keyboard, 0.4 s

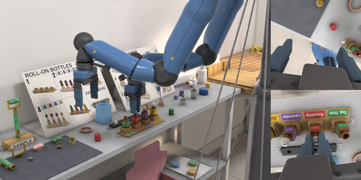R -9 590 1527, -1 100 0, -60 0 -80, 14. L -194 473 1345, 0 100 0, 45 0 90, 94. Base. Camera 681, 0 31 95, 100 1 0

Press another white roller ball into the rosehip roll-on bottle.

R> a1 r1 x14
